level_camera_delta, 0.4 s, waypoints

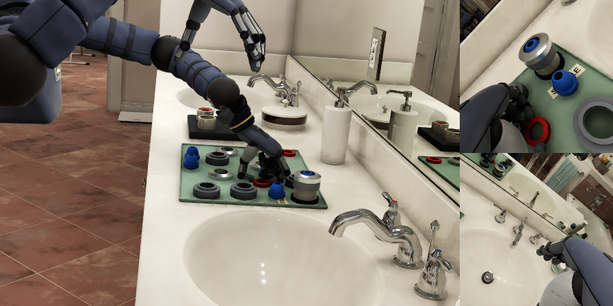R -7 162 1024, 0 100 0, 100 0 -1, 96, tips 15 -12 123, 21 106 124, 4 106 125, -13 107 122, -28 104 102. L 111 492 1382, 0 100 0, -99 0 10, 21, tips 16 -21 106, 17 -70 108, 6 -44 74, -10 -40 66, -21 -39 59. Base. Camera 497, 2 29 96, 100 -8 0

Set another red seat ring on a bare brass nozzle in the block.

R500500500 L495473512500498500484t500496499i501506499m500500495r500500495l500500497 B500500500
